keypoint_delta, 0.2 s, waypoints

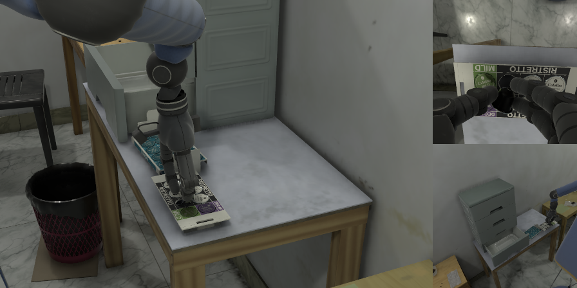R -68 641 1031, 9 100 1, -34 2 94, 18, tips 0 -21 176, 15 16 177, -15 22 178. Base. Camera 695, 0 46 89, 100 0 0

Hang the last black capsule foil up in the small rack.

R501502500495500513504499487t500503499i500501500m500494498 B500500500
